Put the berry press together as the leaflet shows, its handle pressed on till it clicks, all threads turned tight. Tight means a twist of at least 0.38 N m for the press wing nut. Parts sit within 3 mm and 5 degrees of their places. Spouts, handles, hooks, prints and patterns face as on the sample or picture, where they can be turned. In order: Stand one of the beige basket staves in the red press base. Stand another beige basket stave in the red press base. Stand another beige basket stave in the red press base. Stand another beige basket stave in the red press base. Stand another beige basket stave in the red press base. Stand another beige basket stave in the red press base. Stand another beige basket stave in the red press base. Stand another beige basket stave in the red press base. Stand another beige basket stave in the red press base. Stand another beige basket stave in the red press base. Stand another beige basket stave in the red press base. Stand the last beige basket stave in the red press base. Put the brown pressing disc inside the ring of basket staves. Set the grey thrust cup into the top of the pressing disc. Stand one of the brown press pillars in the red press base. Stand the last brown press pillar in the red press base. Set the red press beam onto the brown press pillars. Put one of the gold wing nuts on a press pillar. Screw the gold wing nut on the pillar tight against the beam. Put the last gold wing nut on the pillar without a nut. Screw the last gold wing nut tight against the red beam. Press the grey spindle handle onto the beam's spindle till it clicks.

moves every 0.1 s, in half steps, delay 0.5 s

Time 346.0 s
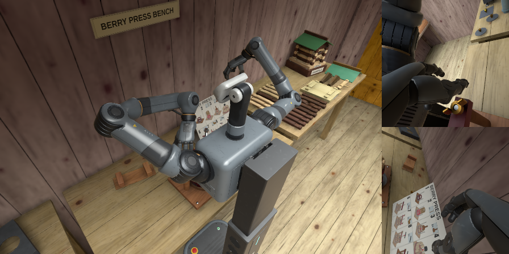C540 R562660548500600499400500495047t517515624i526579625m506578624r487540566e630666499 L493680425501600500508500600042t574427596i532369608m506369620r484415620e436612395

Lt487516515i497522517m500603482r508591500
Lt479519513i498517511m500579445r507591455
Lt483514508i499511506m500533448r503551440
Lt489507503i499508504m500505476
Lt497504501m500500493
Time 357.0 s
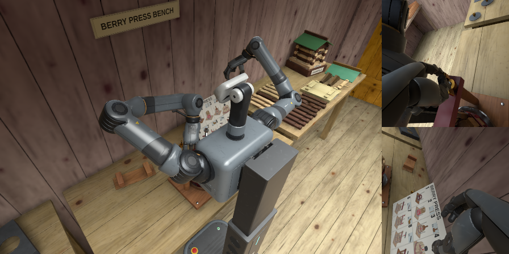C540 R562660548500600500400500495047t517515624i526579625m506578624r487540566e630666499 L498686434501599515505485599000t535423594i530385619m506459565r487463559e437613401

hold
hold
L511502498i500499500
L519508496500498502500
L515518495
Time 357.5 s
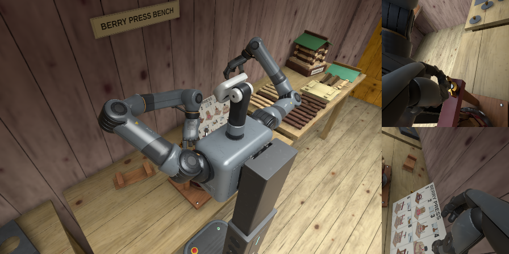C540 R562660548500600499400500496047t517515624i526579625m506578624r487540566e630666499 L497682435500599514506486599000t535423594i529392621m506459565r487463559e438612400

L504524499
L496522501
L490516500
L487508501
L487502503
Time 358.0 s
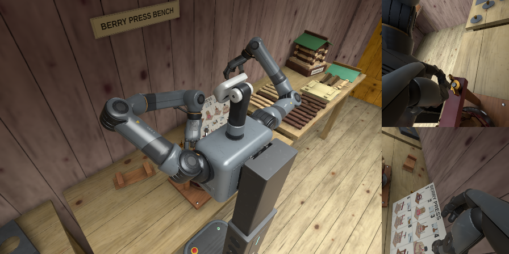C540 R562660548500600499400500495047t517515624i526579625m506578624r487540566e630666499 L500684434499599514505486599000t535423594i530390621m506459565r487463559e439612402

L491498502
hold
hold
hold
L487500501
